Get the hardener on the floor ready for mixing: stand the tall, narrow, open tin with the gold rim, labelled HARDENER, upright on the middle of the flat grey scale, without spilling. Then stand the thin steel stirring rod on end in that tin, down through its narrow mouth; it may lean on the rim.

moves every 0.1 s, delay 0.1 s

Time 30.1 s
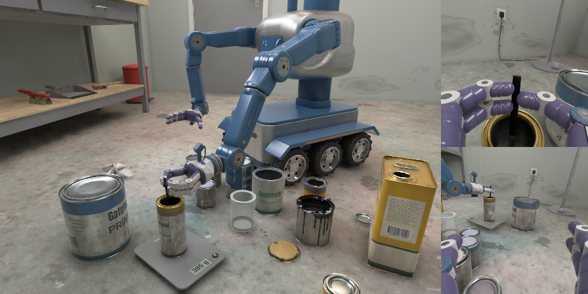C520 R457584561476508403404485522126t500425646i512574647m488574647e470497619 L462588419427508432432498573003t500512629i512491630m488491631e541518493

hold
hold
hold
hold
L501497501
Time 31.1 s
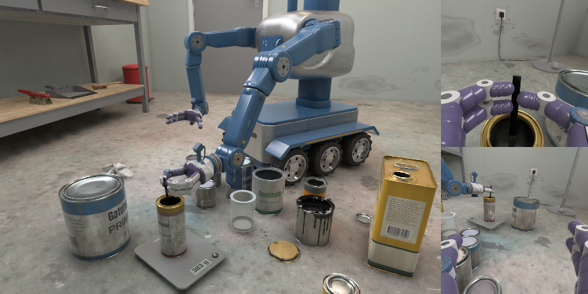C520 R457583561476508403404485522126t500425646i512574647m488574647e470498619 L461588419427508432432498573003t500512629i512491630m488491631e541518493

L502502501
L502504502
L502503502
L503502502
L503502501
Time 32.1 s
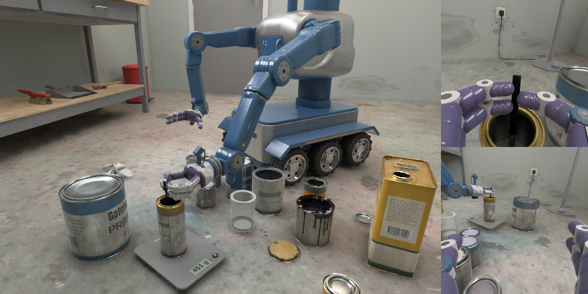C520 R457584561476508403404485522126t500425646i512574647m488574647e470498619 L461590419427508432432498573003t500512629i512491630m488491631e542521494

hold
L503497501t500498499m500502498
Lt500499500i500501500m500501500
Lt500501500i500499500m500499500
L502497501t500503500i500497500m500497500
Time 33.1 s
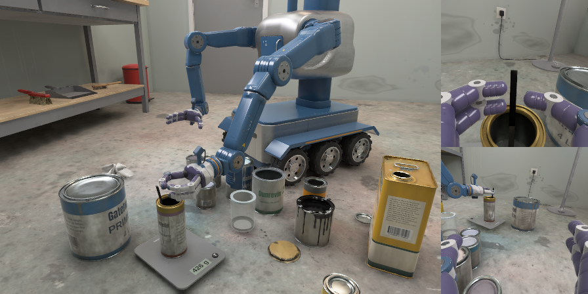C520 R457583561476508403404485522126t500425646i512574647m488574647e470498619 L461590419427508432432498573023t500521629i512481630m488481631e542521494

hold
hold
hold
hold
L504495503
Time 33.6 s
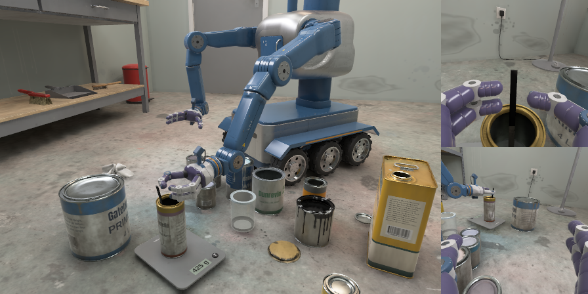C520 R457583561476508403404485522126t500425646i512574647m488574647e470498619 L461590419427508432432498573026t500523629i512479631m488479631e542521494

L507493506
L510491509
L513489512
L518485515
L522482519
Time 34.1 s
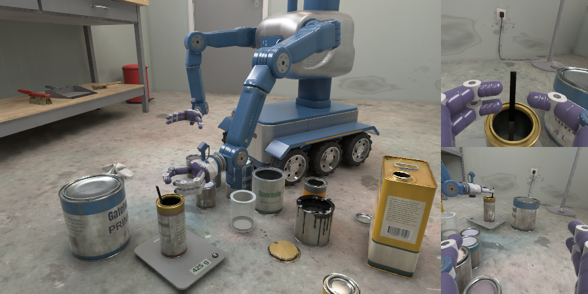C520 R457584561476508403404485522126t500425646i512574647m488574647e470498619 L466587423427509432432498573026t500523629i512479631m488479631e540509492

L522481519
L521482518
L516486514
L511491509
L506494505
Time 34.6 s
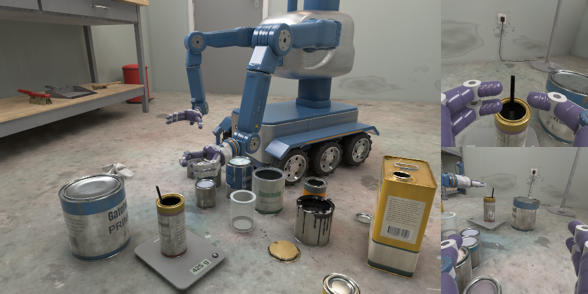C520 R457583561477507403404485522126t500425646i512574647m488574647e470498619 L475579432427509432432498573026t500523629i512479631m488479631e540497490

hold
hold
L501499500
hold
hold
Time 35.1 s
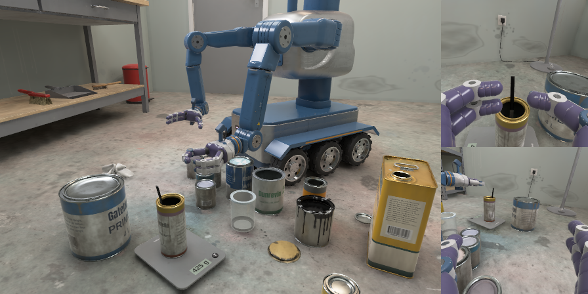C520 R457583561476508403404485522126t500425646i512574647m488574647e470498619 L476578433427508432432498573026t500523629i512479631m488479631e540495489

hold
L502499500
hold
hold
hold
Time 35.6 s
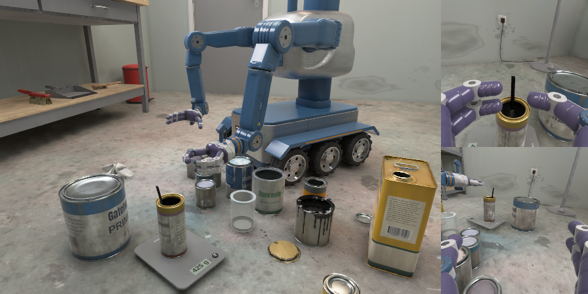C520 R457583561476508403404485522126t500425646i512574647m488574647e470498619 L477578433427508432432498573026t500523629i512479631m488479631e540496489

hold
hold
hold
hold
hold
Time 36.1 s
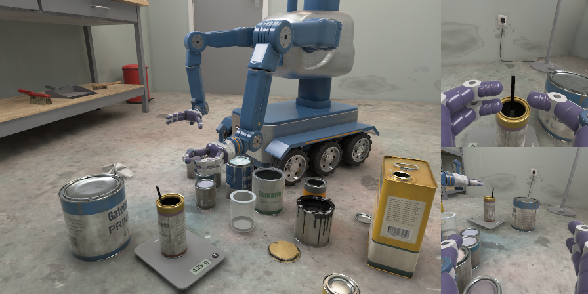C520 R457583561476508403404485522126t500425646i512574647m488574647e470498619 L477579433427508432432498573026t500523629i512479631m488479631e540496489

hold
hold
hold
hold
hold
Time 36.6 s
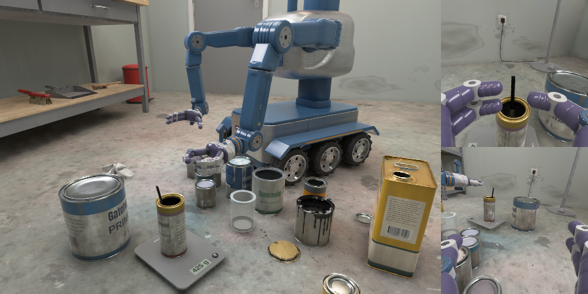C520 R457583561476508403404485522126t500425646i512574647m488574647e470498619 L477578433427508432432498573026t500523629i512479631m488479631e540496489

hold
hold
hold
hold
hold
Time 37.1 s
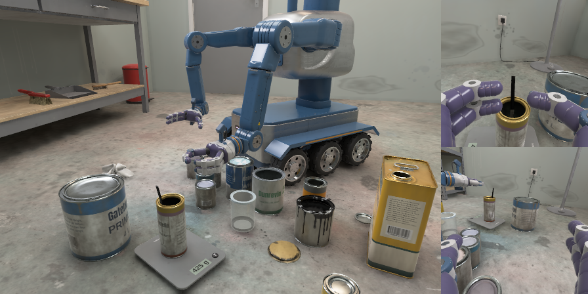C520 R457583561476508403404485522126t500425646i512574647m488574647e470498619 L477578433427508432432498573026t500523629i512479631m488479631e540496489

done
